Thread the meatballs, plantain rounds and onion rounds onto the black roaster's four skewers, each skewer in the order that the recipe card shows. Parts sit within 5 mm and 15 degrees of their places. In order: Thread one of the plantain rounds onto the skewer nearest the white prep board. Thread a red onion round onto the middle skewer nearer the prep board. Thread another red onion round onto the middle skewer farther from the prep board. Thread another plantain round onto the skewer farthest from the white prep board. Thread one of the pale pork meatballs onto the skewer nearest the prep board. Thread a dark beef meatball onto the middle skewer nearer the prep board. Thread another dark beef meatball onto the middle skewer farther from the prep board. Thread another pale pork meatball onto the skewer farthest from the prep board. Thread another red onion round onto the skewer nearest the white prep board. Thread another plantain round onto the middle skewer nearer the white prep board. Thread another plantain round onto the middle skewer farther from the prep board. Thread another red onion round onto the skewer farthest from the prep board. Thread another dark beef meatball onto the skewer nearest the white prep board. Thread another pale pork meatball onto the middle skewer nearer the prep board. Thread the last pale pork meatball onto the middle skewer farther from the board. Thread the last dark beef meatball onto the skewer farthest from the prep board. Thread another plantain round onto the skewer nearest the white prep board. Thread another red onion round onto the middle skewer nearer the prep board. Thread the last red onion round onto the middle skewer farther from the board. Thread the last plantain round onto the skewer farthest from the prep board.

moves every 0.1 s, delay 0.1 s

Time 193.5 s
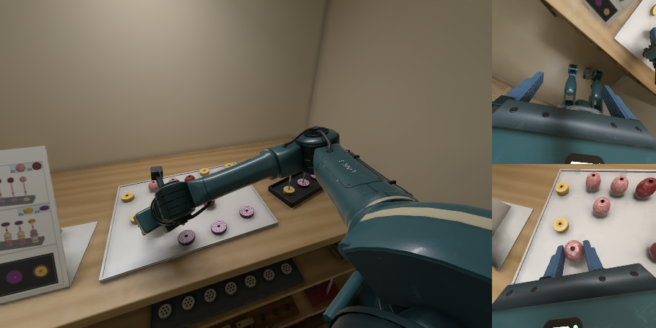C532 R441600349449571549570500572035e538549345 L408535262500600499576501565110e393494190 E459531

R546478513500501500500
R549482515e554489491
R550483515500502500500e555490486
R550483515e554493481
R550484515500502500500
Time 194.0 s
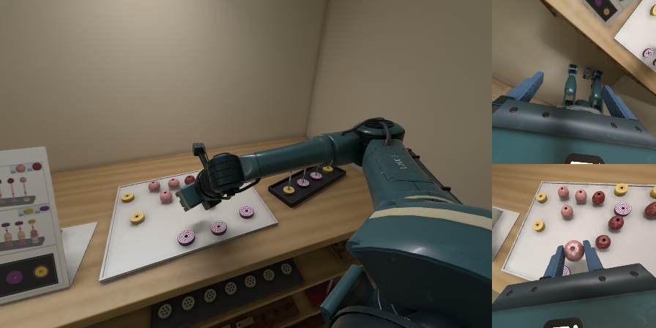C532 R465589356450570550571500570035e564544341 L408535262500600499576501565110e393494190 E459531

R551485515500503500500
R551485515500503500500
R551485515500503500500
R550486515499502500500e541505463
R550486516500502500500e537507462
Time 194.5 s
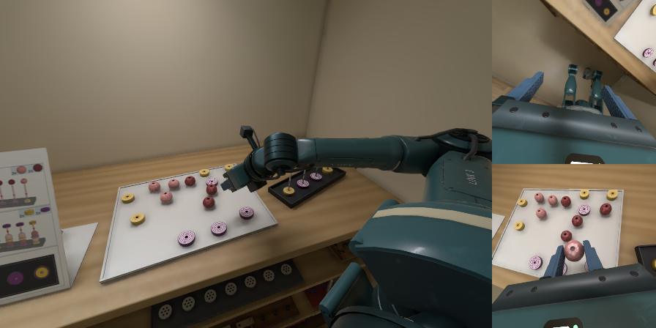C532 R492582364452570553574500567035e591543325 L408536262500600499576501565110e393494190 E459531

R551486517500503500500e533508460
R551486516e527507462
R551486516500502500500e524508463
R551487517e519508466
R551487518500501499500e516508470
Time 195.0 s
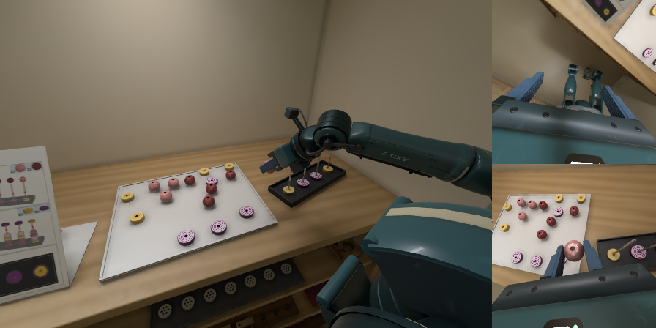C532 R519574371454570554576500565035e607546305 L408535262500600499576501565110e393493190 E459531

R549488518500501499500e510507477
R544491517
R533494515
R520498511
R509500506
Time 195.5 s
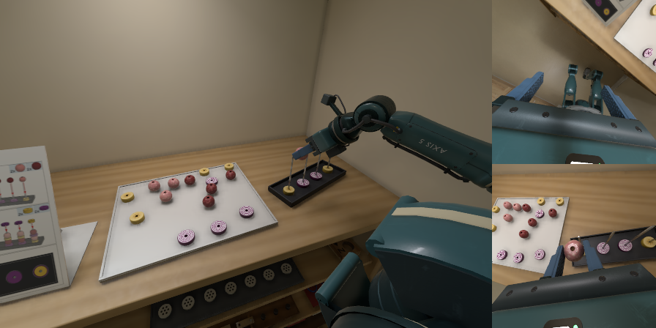C532 R540569379454571554576500565035e612549294 L408535262500600499576501565110e393493190 E459531

hold
hold
hold
R495500505
R491501511
R487502516
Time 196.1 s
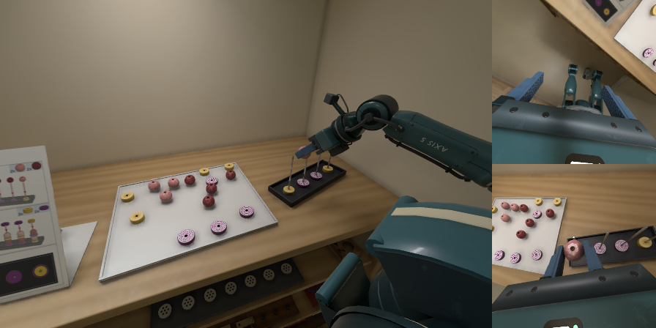C532 R541569381455571554577500564035e612549295 L408535262500600499576501565110e393493190 E459531

R486502517
R490503512
R495505506
R498507501
R499510500
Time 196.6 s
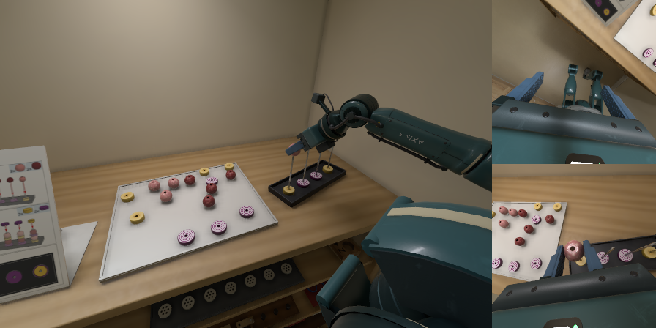C532 R536570387455571554577500564035e609547302 L408535262500600499576501565110e393493190 E459531

R500515500
R500520500e501503497
R500528499e502503496
R500534499e502501496
R501541499e501500498
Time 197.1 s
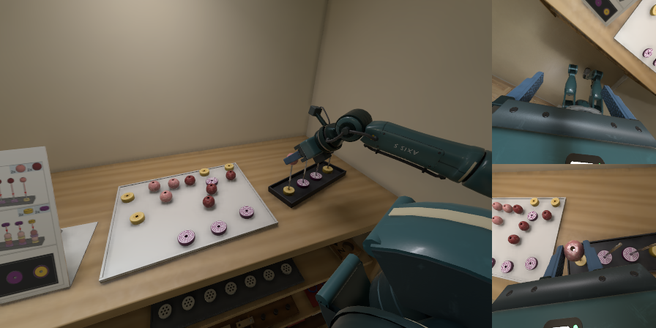C532 R536580388455571554577500564035e609548301 L408535262500600499576501565110e393494190 E459531

R501542500
R500538500
R500529499
R500521499
R500513500
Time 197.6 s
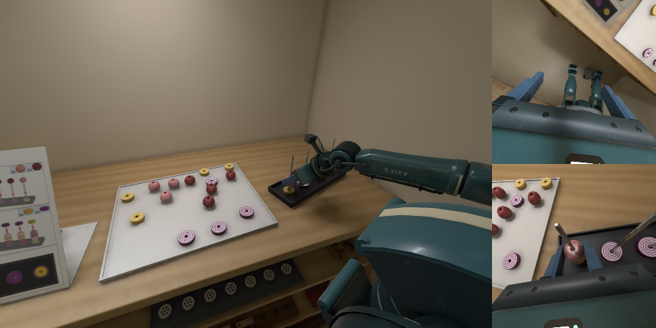C532 R536599388455571554577500564035e609547302 L408535262500600499576501565110e393494190 E459531

R500508500
R500504500500500500512
hold
R500500500
hold
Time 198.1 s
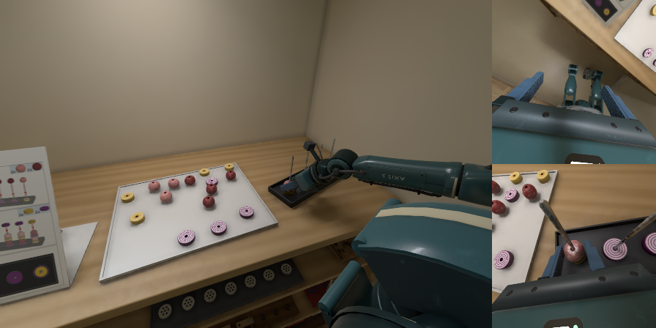C532 R536603388455571554577500564044e608547303 L408535262500600499576501565110e393494190 E459531

hold
hold
R503495496
R505490491
R505484481
R500482472500500501505
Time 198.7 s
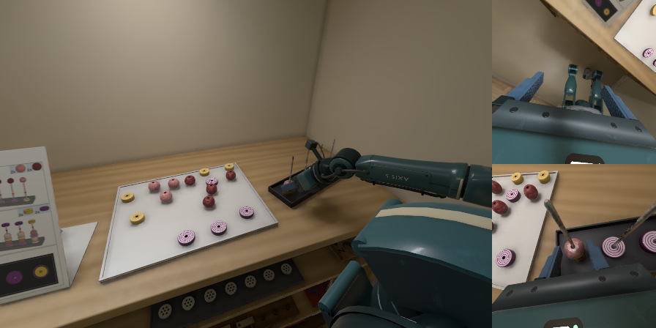C532 R537601386455571554577500564047e610547300 L408535262500600499576501565110e393494190 E459531

R485485470500499501500e505504486
R469490472500498500500e499505501
R455495481500497500500
R448497488500497500500
R445499494499496500500
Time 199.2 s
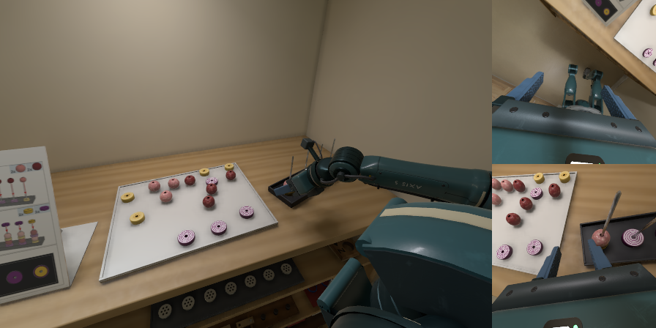C532 R527595373453570554575500566052e611548297 L408535262500600499576501565110e393494190 E459531

R445500496499496500500
R445500497500496500500
R446501498500497500500
R446501499500497500500
R446501499
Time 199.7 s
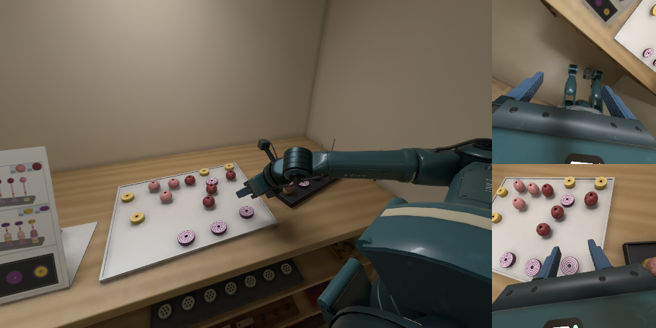C532 R498595371450571550571500570052e596545320 L408535262500600499576501565110e393494190 E459531

R449502499
R453503500500499500500
R465504501e466495519 Le500501500
R478503501
R490501501
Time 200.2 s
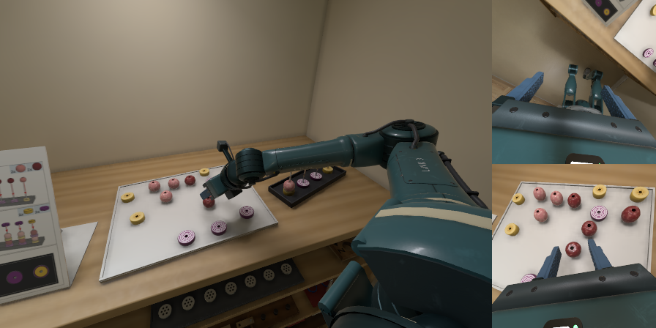C532 R473596371449571549569500572052e574542337 L408535262500600499576501565110e393494190 E459531

hold
hold
hold
R501505501
R501510502
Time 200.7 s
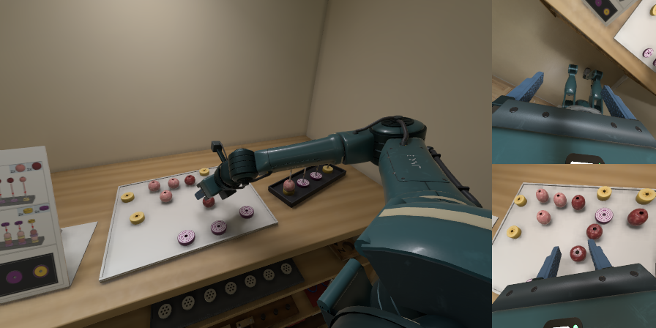C532 R470596371449571549569500572052e572541338 L408535262500600499576501565110e393494190 E459531

R501518502
R500523501
R500521500
R500514500
R500507500
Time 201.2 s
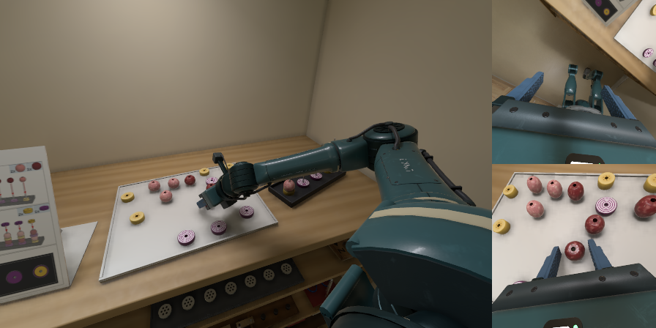C532 R471606372449571549569500572052e570545338 L408535262500600499576501565110e393494190 E459531

R500504500
hold
hold
R500499500500500500495
hold
R500500500
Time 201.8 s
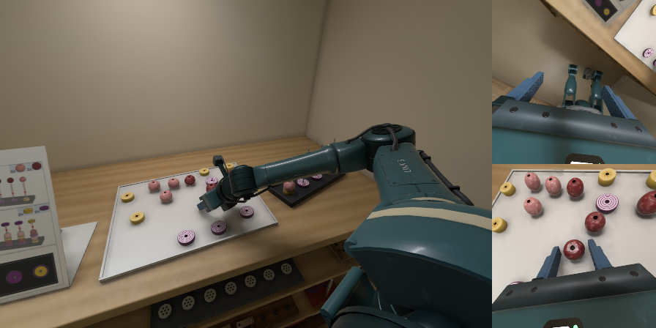C532 R471607372449571549569500572052e570545339 L408535262500600499576501565110e393494190 E459531

R500500501500500500495
hold
R500500500500500500495
hold
R500500500500500500495
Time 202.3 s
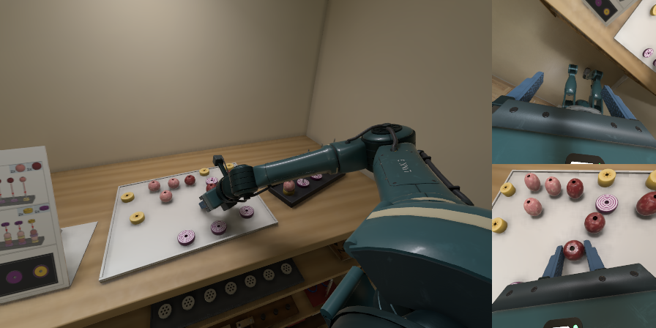C532 R471607372449571549569500572037e570545339 L408535262500600499576501565110e393494190 E459531

R500500500
R500500500500500500495
hold
R500500500500500500495
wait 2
R501493500
R504484500
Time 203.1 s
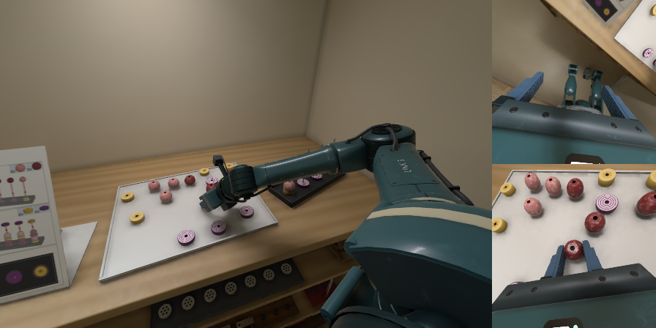C532 R471607372449571549569500572033e570545339 L408535262500600499576501565110e393494190 E459531

R516473501
R529468501
R541468501500502500500
R548472502
R552476502500503500500
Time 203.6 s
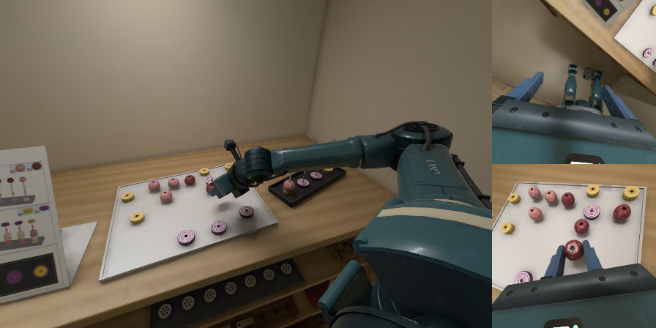C532 R481594372449571550570500571033e582543332 L408535262500600499576501565110e393494190 E459531

R552477503500504500500
R553478503500505500500
R554479504500505500500e533512458
R555480504500505500500
R555481505500505500500
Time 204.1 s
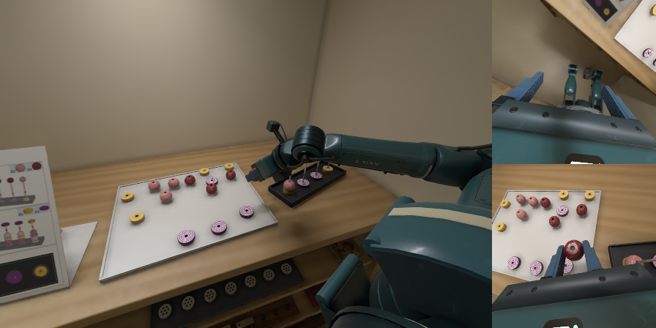C532 R509582373453570553575500566033e603546312 L408535262500600499576501565110e393494190 E459531

R554482508500505499500
R554482512500505499500e513513470
R553484518500504500500
R552486524500503500500
R547489529500502499500
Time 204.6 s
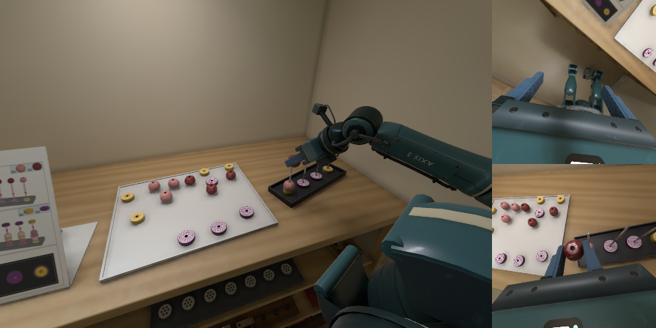C532 R537573378457571556580500560033e611553295 L408535262500600499576501565110e393494190 E459531

R540492530e499501503
R530495524e498502505
R520498516
R509499507
R503500502
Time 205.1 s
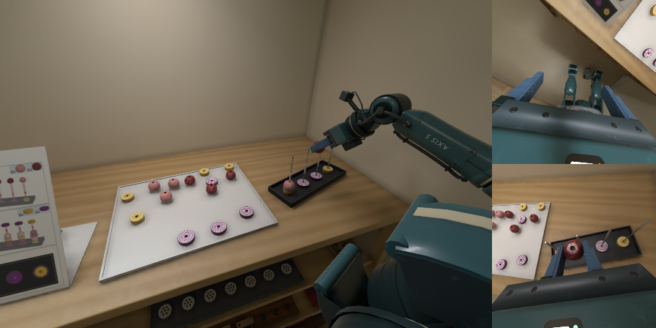C532 R556569390458571557581500559033e611553295 L408535262500600499576501565110e393494190 E459531

hold
hold
R496501506
R492502512
R488502517
R487502518501501500500
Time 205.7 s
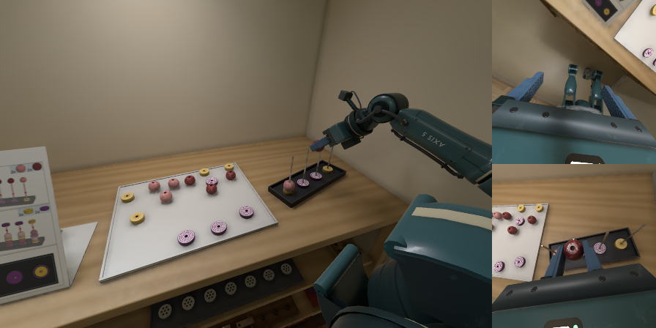C532 R555569393458571557581500559033e610552297 L408535262500600499576501565110e393494190 E459531

R490503513
R495505507
R499508502
R500510500
R500515500
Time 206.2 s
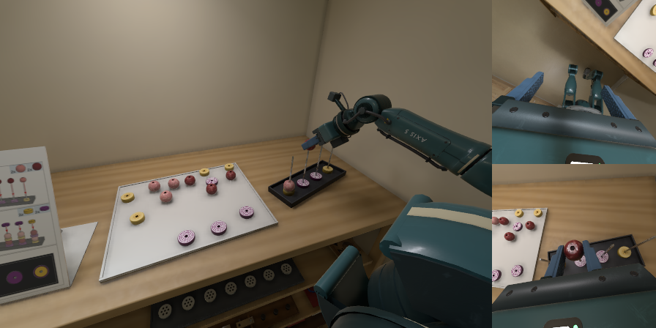C532 R551572398459571558581500558033e608550302 L408535262500600499576501565110e393494190 E459531

R500521500
R500529500e501505497
R500536499
R500541499
R500543499
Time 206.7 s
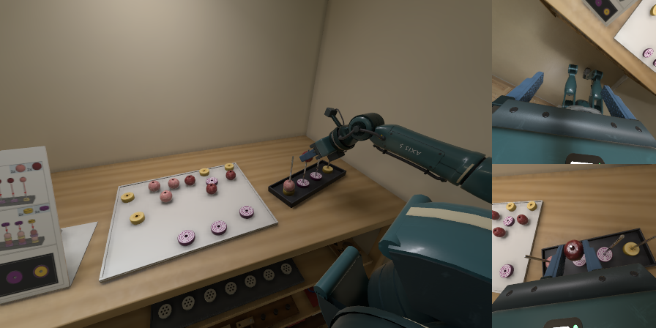C532 R551584399459570558581499558033e609551301 L408535262500600499576501565110e393494190 E459531

R501538500
R500529500
R500521499
R500514499e499504501
R500508500e499504501
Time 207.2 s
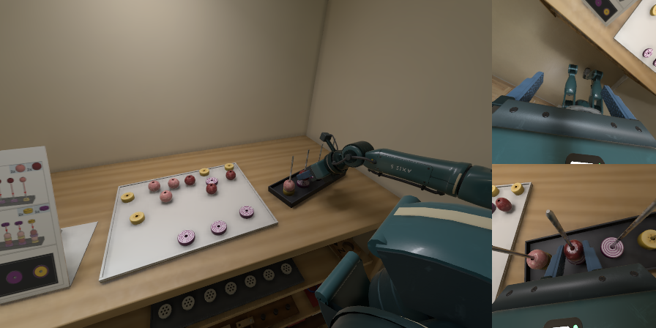C532 R551602398459571558581499558033e609550302 L408535262500600499576501565110e393494190 E459531

R500504500499500500514
hold
hold
hold
hold
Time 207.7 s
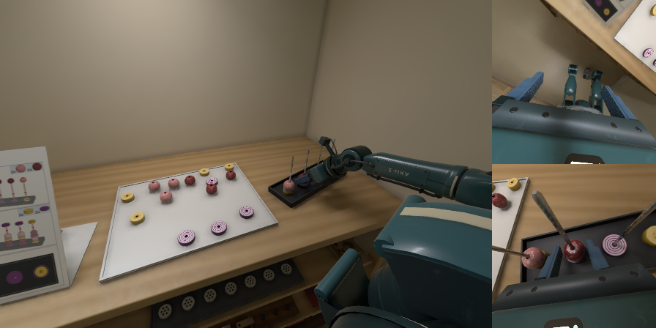C532 R551604398459571557581500558047e609551302 L408535262500600499576501565110e393494190 E459531

hold
R502495496
R504489491
R503479481501500501500
R497471472500500501505
R486469466500499500500
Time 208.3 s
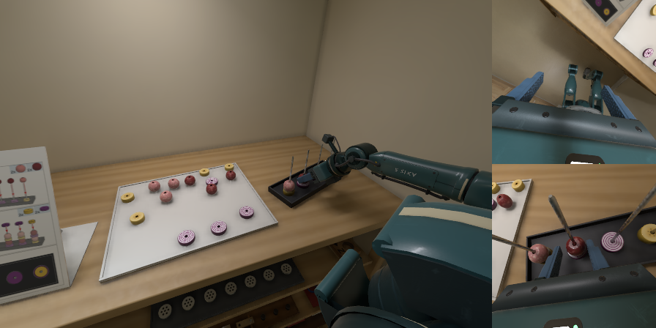C532 R552600394459571558581500558047e611552297 L408535262500600499576501565110e393494190 E459531

R475471465500498500500e505501485
R465475466500497500500e503502492
R459480470500497500500e499499504
R453485479499496500500e494496519
R448490487499495500500
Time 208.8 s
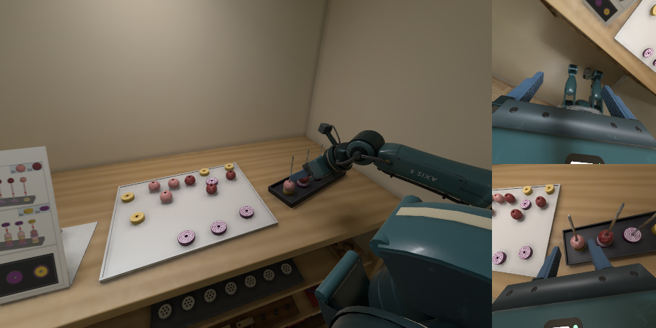C532 R539586378457570557579499561052e613552291 L408535262500600499576501565110e393494190 E459531

R446495498500494500500
R446499505500495500500
R446502509500495500500
R447505511500495500500
R448508513500496500500
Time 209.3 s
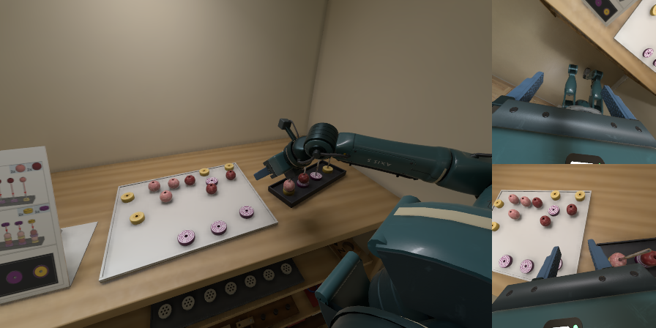C532 R511583377453571553574500567052e603546312 L408535262500600499576501565110e393494190 E459531

R448511513500497500500
R450516513500497500500
R452519513
R456521514e457496527
R460519513e460496522
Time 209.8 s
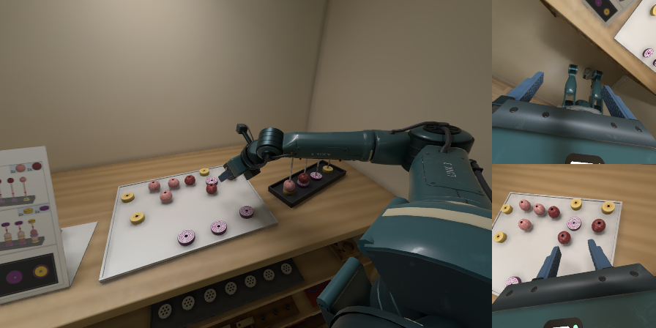C532 R485590384450571549570500572052e582542332 L408535262500600499576501565110e393494190 E459531

R470514511
R481509508
R492503504
hold
hold
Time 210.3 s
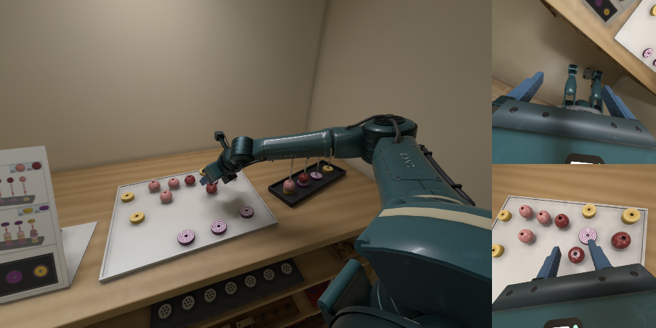C532 R470596388449571549570500572052e568541339 L408535262500600499576501565110e393494190 E459531

hold
hold
R500505500
R500511499
R500519499
R500523499
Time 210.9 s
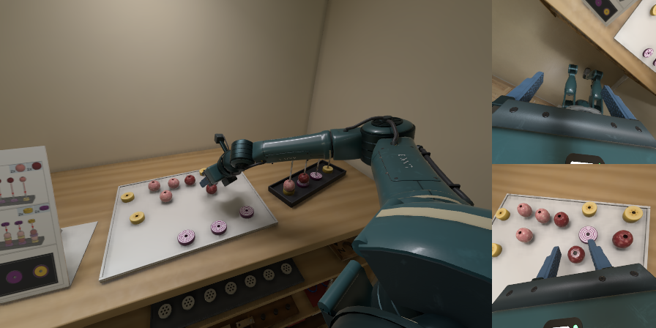C532 R471599388450571550570500571052e568542339 L408535262500600499576501565110e393493190 E459531

R500520500
R500514500
R499507500
R500504499
hold
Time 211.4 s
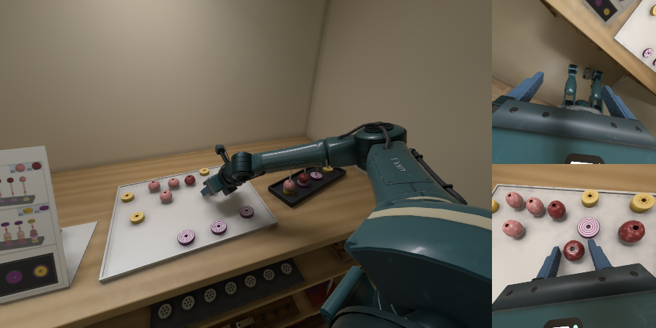C532 R470607388450571550570500571052e567545340 L408535262500600499576501565110e393493190 E459531

hold
hold
R500500500500499500495
hold
R500500501500500500495
hold
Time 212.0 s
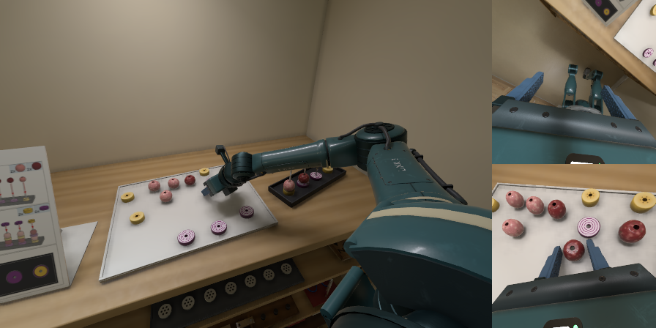C532 R471607388449571549569500572043e567545340 L408535262500600499576501565110e393494190 E459531

R500500500500500500495
hold
R500500500500500500495
hold
hold
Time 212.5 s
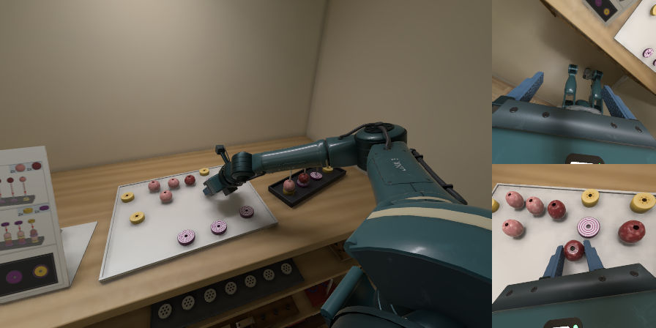C532 R471607388449571549570500572036e567545340 L408535262500600499576501565110e393493190 E459531

R500500500500500500495
hold
hold
R500500500500500500505
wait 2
R501493500
R504484500
R515472502
R527465504
R539463506500502500500
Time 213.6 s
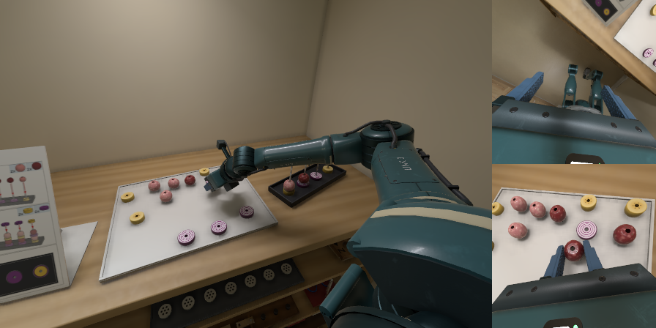C532 R473601388449571549570500572035e570543338 L408535262500600499576501565110e393494190 E459531

R545468506500503500500
R549471507500503500500
R550472507500504500500
R551473507500505500500
R552475507500506500500
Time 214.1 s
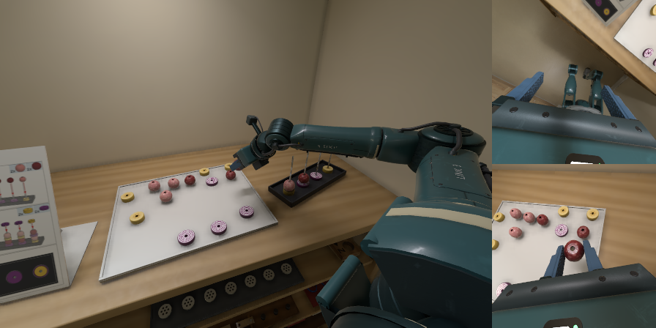C532 R496584391452570552573500569035e589542327 L408535262500600499576501565110e393494190 E459531

R554477508500507500500
R554479508500507500500
R555481508500506500500e519510475
R555483508500506500500e516512477
R557486507500506500500e515514476
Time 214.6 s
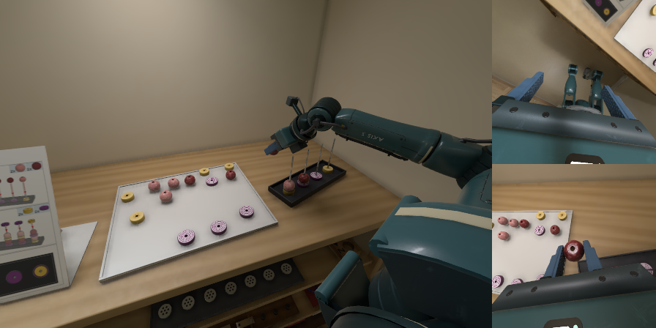C532 R524572395457570557580500560035e602545313 L408535262500600499576501565110e393493190 E459531

R556489506500505500500
R557494506500504500500
R558498506500503499500
R555502507500502499500
R550504509e504507490
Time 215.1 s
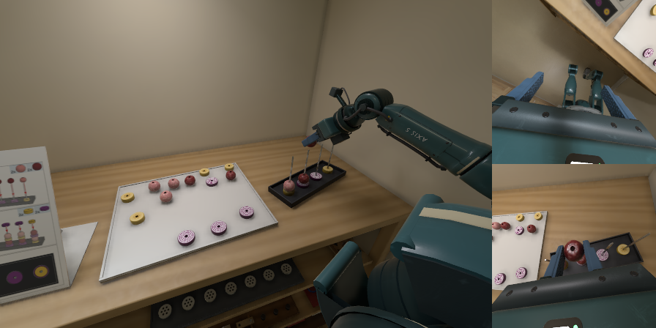C532 R554568397462571560584500554035e609552301 L408535262500600499576501565110e393494190 E459531

R538504509
R524502509
R511500506
hold
hold
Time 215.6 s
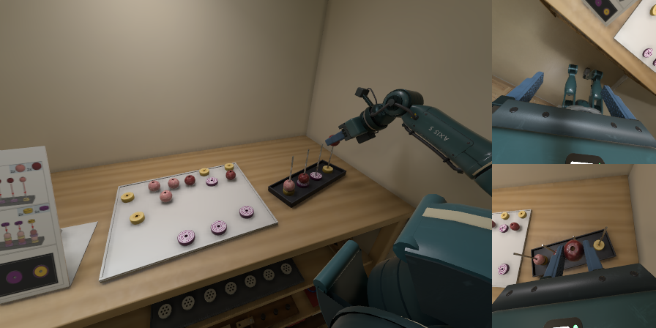C532 R571569401462571560585500553035e610553299 L408535262500600499576501565110e393494190 E459531

hold
R495500506
R491501512
R488502517
R488503518
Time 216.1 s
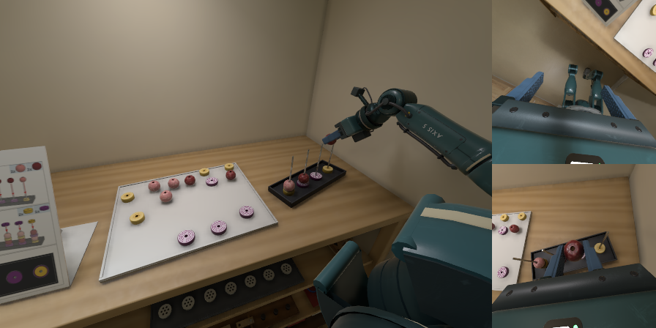C532 R569569404462571560585500553035e609552301 L408535262500600499576501565110e393494190 E459531

R491503514
R496505507
R499507502
R500510500
R500515500
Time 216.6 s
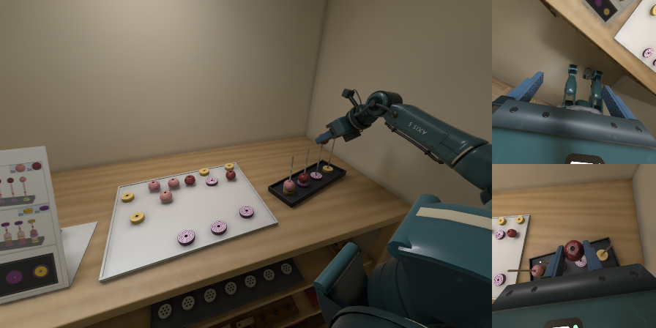C532 R566572409463571560585500553035e606550306 L408535262500600499576501565110e393494190 E459531

R500521500e501505497
R500529499
R500536499
R500542499
R500543500
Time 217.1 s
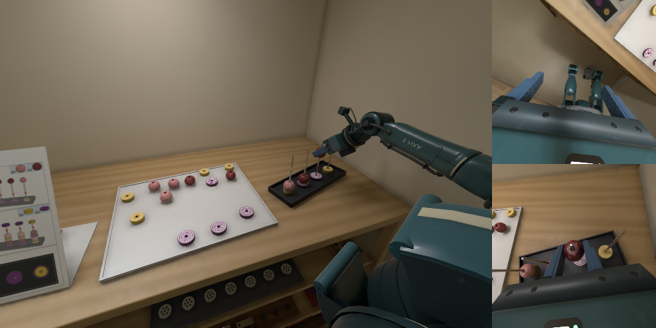C532 R566586409463571560585500553035e607551304 L408535262500600499576501565110e393494190 E459531

R500538500
R501530500e499502501
R500520500e499503501
R500514500e499503501
R500508500
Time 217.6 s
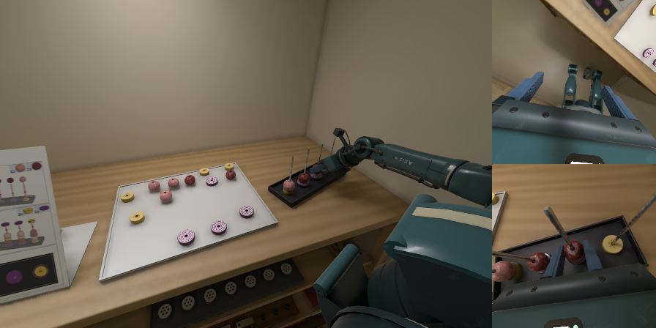C532 R566602409462571560585500553035e607551305 L408535262500600499576501565110e393494190 E459531

R500504500500500500512
hold
hold
hold
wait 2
R502495495
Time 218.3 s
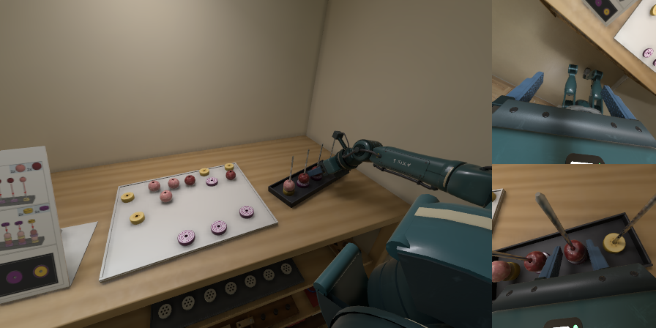C532 R566604409463571560585500553047e607552305 L408535262500600499576501565110e393494190 E459531

R503488489
R500478478
R494471468500500501506
R485467462
R476469462e509504475
